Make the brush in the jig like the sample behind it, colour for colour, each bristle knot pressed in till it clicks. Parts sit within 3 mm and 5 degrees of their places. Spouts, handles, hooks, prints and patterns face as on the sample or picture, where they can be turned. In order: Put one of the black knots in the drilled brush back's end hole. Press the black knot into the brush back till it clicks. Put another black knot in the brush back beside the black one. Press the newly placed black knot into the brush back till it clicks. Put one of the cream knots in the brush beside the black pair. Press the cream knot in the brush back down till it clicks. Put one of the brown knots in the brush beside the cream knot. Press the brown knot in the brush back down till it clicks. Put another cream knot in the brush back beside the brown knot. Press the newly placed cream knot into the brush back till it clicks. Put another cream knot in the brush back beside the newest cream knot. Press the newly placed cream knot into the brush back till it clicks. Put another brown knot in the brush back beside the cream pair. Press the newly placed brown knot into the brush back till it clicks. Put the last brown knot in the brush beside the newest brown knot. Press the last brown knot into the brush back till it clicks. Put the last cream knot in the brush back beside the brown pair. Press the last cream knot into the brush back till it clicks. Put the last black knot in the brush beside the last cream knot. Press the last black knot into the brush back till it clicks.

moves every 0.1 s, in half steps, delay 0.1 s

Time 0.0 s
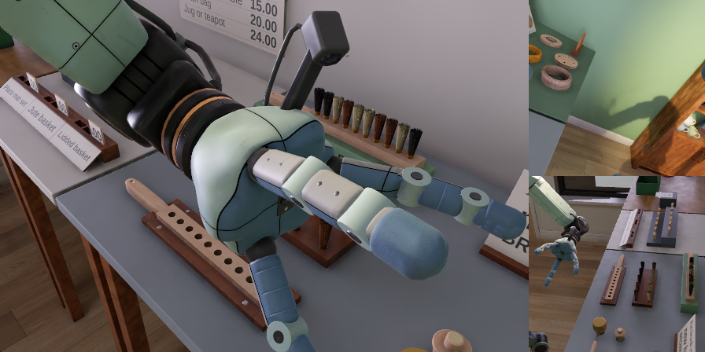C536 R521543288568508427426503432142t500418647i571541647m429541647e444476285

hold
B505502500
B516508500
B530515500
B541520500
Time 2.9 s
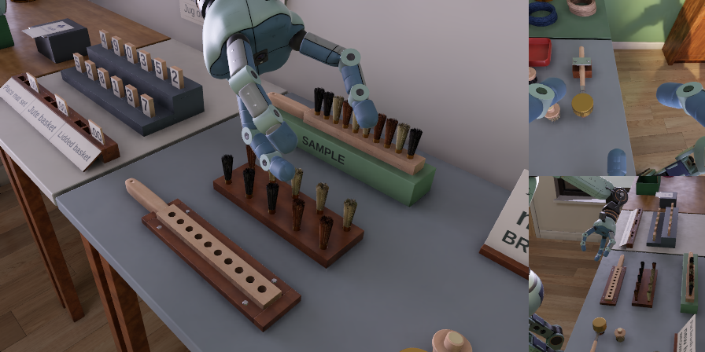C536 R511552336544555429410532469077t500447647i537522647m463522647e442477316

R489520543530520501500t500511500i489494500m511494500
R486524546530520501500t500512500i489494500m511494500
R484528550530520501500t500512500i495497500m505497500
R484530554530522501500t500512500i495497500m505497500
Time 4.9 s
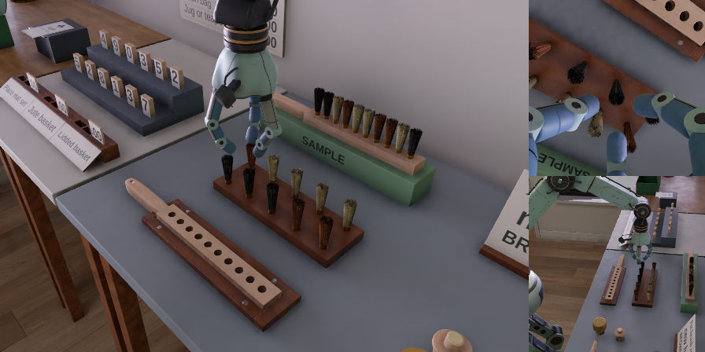C536 R496594401500600498429502570033t500475646i521512647m479512647e454493336

hold
R500500500502500501500
hold
hold
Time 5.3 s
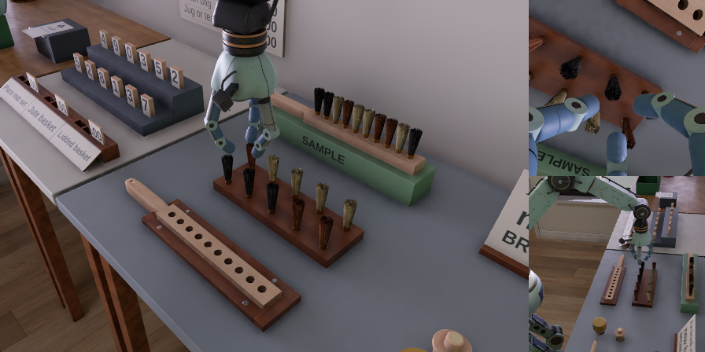C536 R496594402500600500430500571033t500475646i521512647m479512647e454494336

R500514500i499500499m501500499
R503530499t500503499i495497498m505497498
R504546500t500503500i499499500m501499500
R504558500t500502499i497498499m503498499
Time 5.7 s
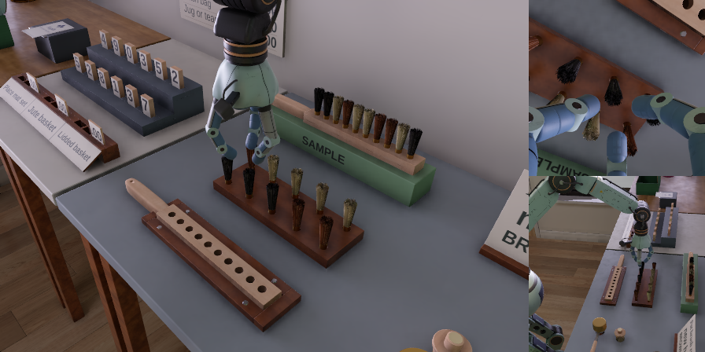C536 R496599402500600500430500571029t500476646i519511646m481511646e455495337

R504552502t500505498i493496497m507496497
R502536501t500501500i498499500m502499500
R500518500t500503500i496498499m504498499
Rt500501502i500500502m500500502
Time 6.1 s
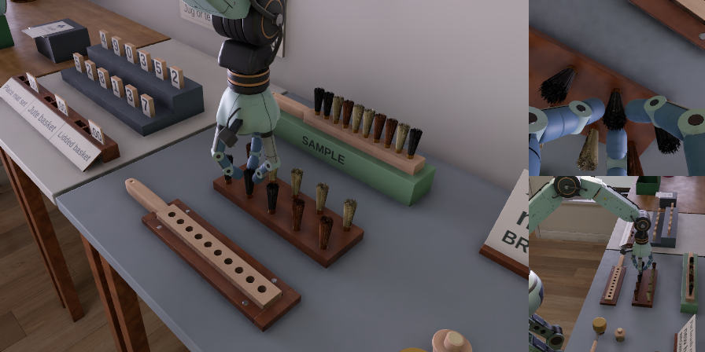C536 R497609402500600500430500571021t500479645i515508645m485509645e457499340

R500502500t500502501i499499501m501499501
R500502500t500503501i499499502m501499502
Rt500504500i497499501m503498501
R500496500t500505500i496498500m504498500
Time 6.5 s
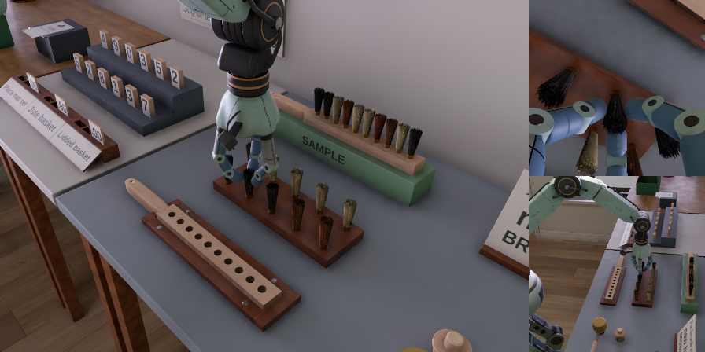C536 R497609402500600500430500571018t500482647i514508647m486508647e458500341

R500480500t500501499i498499499m502499499
R496464498t500503498i495497497m506497497
R476458490t500506497i491495495m509495495
R451460478
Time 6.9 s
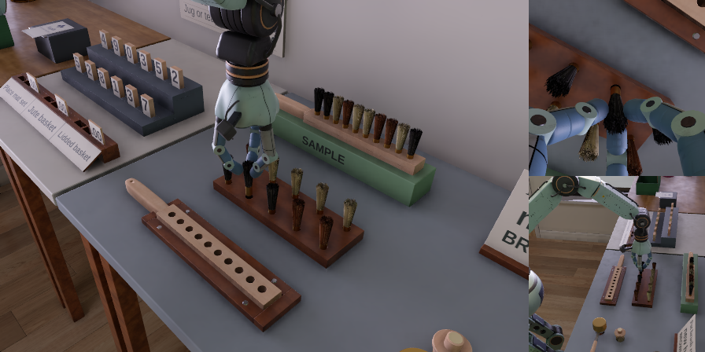C536 R496604402500600500430500571015t500483646i513507647m487507647e457498339

R425476467
R406494460
R401506457
R410510461
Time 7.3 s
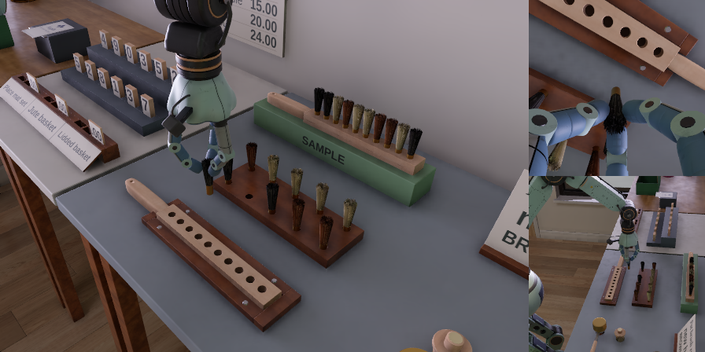C536 R478600394500600501430500571013t500484646i512507646m488507646e448488332

R438518472
R469522485
R489516495
hold
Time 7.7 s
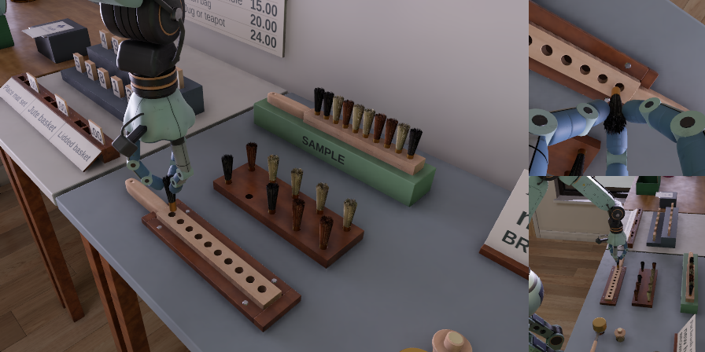C536 R467604389500600500430500571013t500484646i512507646m488507646e442484329

hold
hold
R499504502
R497510503
R497514503
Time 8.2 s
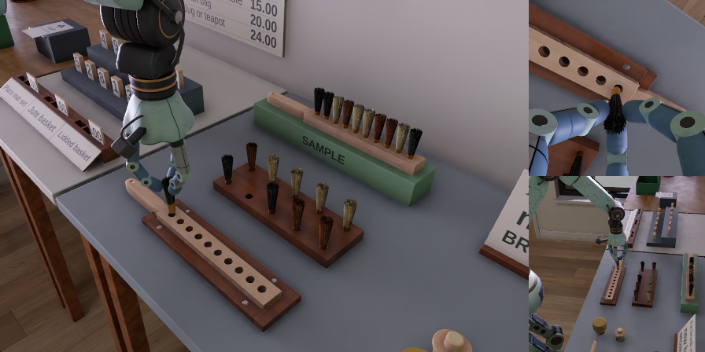C536 R467604389500600500430500571013t500484646i512507646m488507646e442484330

R499516502
R500518500
R500516500i494495496m507495496
R500508500
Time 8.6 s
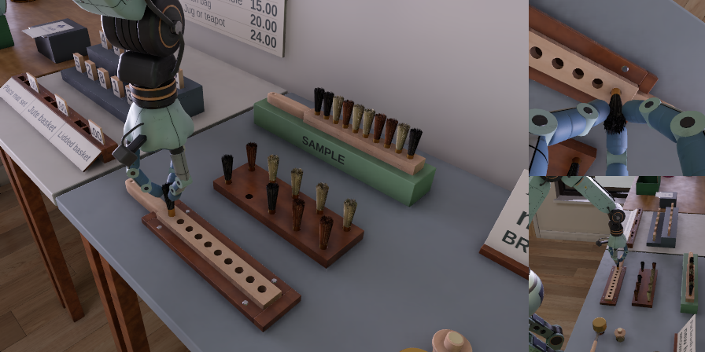C536 R466608390500600500430500571013t500484646i512507646m488507646e443486332

hold
hold
Rt500503499i497498499m503498499
Rt500501500i500500501m500500501
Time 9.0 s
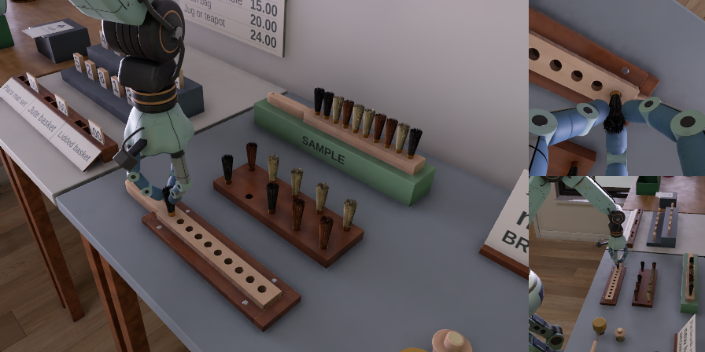C536 R466609390500600500430500571013t500484646i512506646m488506646e443486332

Rt500498500i502501500m498501500
R500502500t500497500i502501500m498501500
Ri502501499m498501499
hold
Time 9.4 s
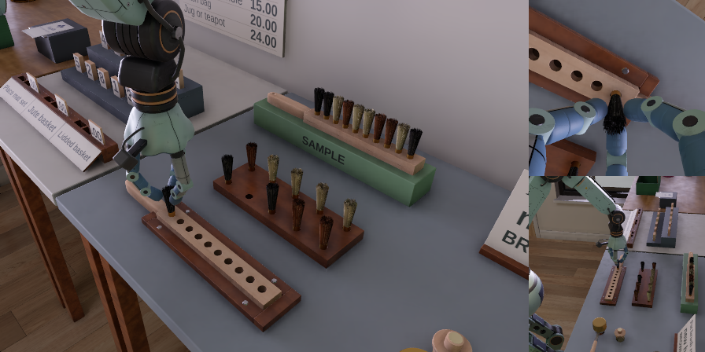C536 R466609390500600500430500571017t500482646i514507646m486508646e443486332

Ri502501500m498501500
Rm498501500
R500494500i502501500
R500484500m499501500
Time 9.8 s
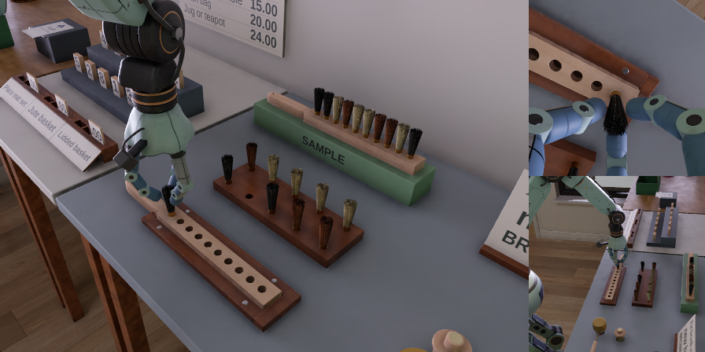C536 R466609390500600500430500571021t500481646i516508646m484509646e443486332

R500478500i501501500
R500478500
R500486500t500505500i497499500m503498500
R502492501
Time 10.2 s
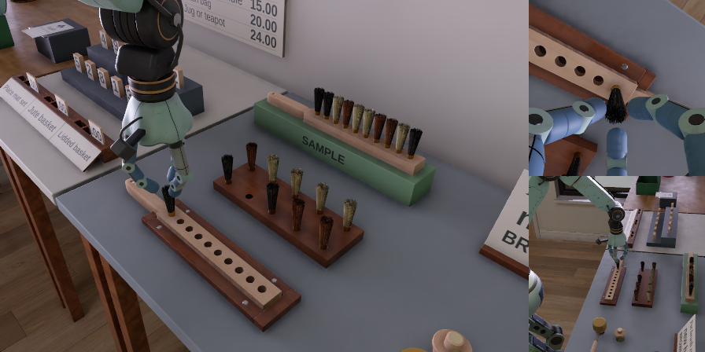C536 R466605390500600500430500571022t500481646i517509646m484509646e442484330

R502498501t500505500m503498500
R500504500t500503500i497498500m504498500
R498510499i497498500
R500516500
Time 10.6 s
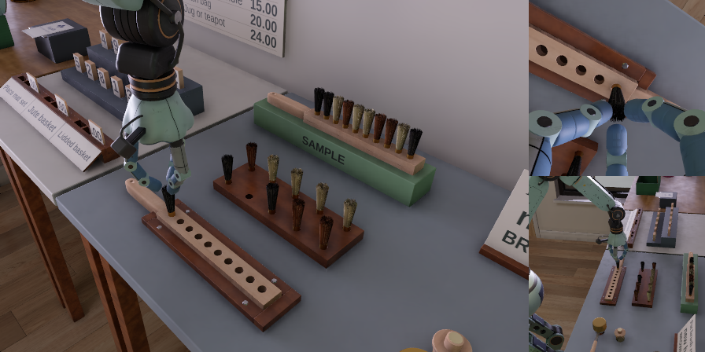C536 R466605390500600500430500571012t500487646i513508646m488507646e442484330

R500520500t500503499i498499499m503499499
R498526499i498499498m503498498
R498532499
R498534499
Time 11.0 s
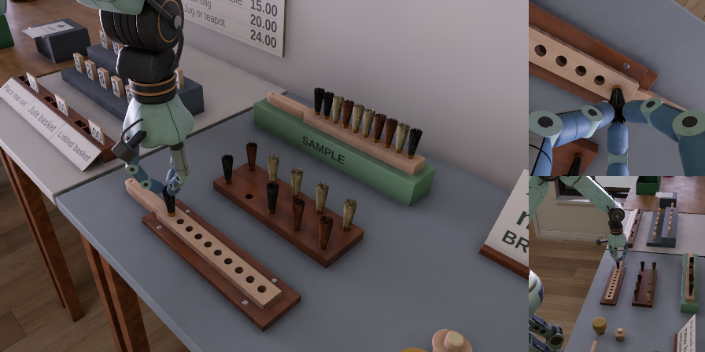C536 R466606390501600501430500571010t500489645i513507645m489507645e442485331

R497534501
R497534501
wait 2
R496518500t500503499i494496498m506495498
R496504500m505495498
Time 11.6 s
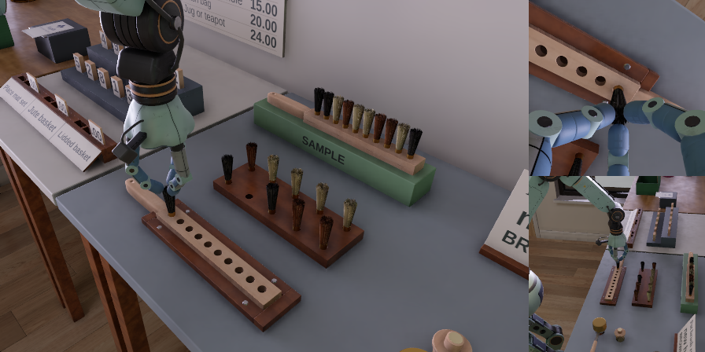C536 R467606390501600501430500571010t500489644i513508645m489508645e442485331

R497492501t500499500i498498499m502498499
R501482503t500491502i506503502m494503501
R517474518t500486502i510506502m489507502
R533480535i510506502m489506502
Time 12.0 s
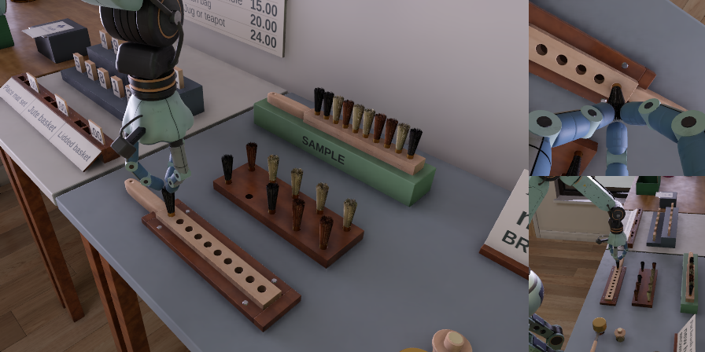C536 R466604390500600500430500571010t500487645i511507645m489506645e442484330

R550492553m493504501
R562500564
R565504568t500499500
R560506564
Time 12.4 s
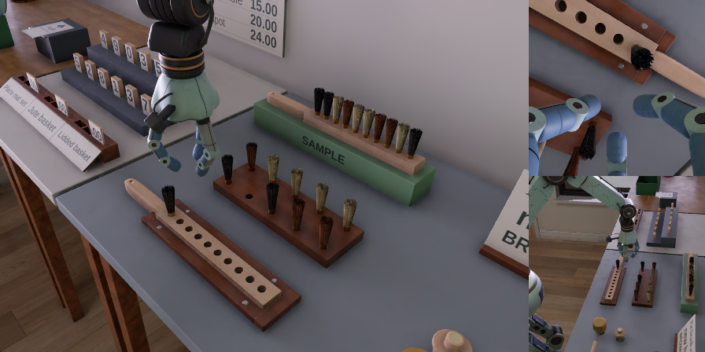C536 R476601401500600500430500571033t500476647i521512647m479512647e447490336

R547506549
R528504531
R512502513
hold
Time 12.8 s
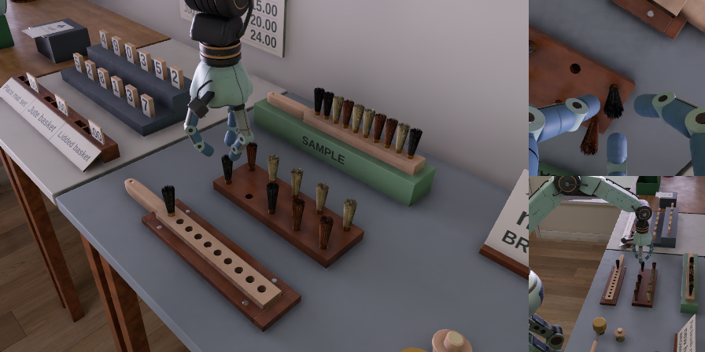C536 R487602412500600500430500571034t500475647i521512647m478512647e452499343

R500500500
hold
R500502500t500501500i499499500m501499500
R500514500t500504499i495497498m505497498
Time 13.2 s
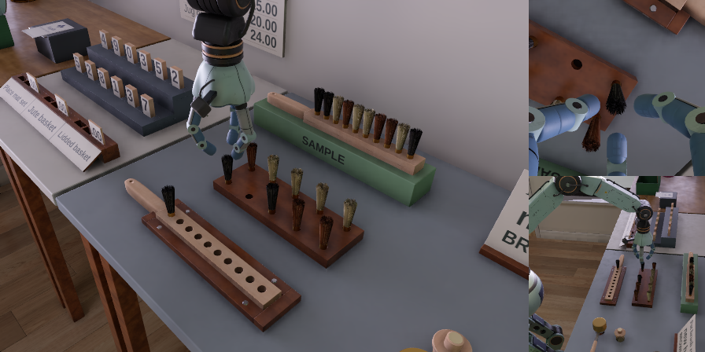C536 R487602412500600500430500571034t500475647i521512647m478512647e453499343

R500526500t500501500i499500500m501500500
R500530500t500503499i496498499m504498499
R500528500t500504500i498499501m502499501
R500520500i497498501m503498501
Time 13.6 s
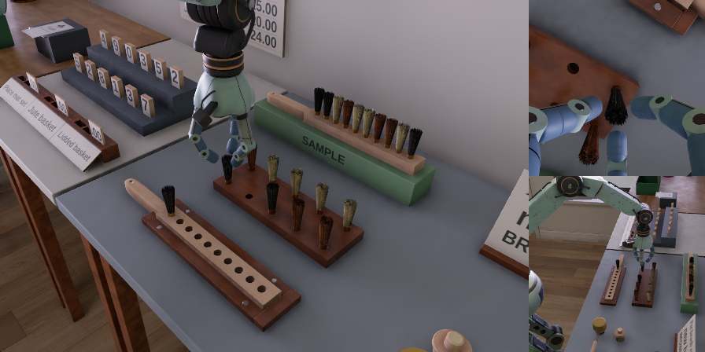C536 R487607412500600500430500571027t500478646i518511646m482511646e453501344

R500508500t500503501i497498501m503498501
R500502500t500504500i496497500m504497500
R500502500t500504500i495497500m505497500
Rt500505500i495497500m505497500
